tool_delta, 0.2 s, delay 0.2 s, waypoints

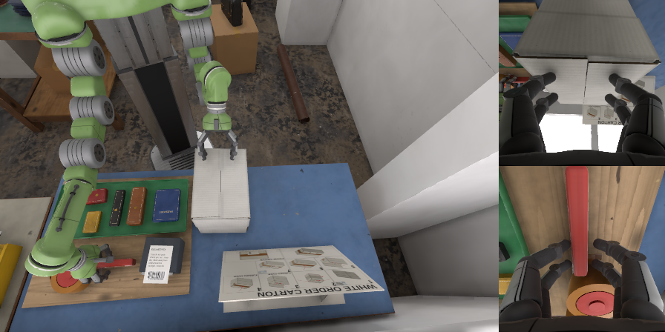R -451 874 75, 0 100 0, 8 0 -100, 33, tips 18 -24 146, 18 25 146, -18 24 147, -18 -25 146. L -72 694 417, 2 80 -60, 100 1 5, 79, tips 19 48 146, 18 -47 147, -18 -48 147, -18 48 147. Base. Camera 1713, 5 88 47, 100 -5 0

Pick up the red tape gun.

R500501500499501499488t500507501i500494501m500492500r500506501 L506501508499501500506t501503500i500496501m500500500r500500500 B500499500
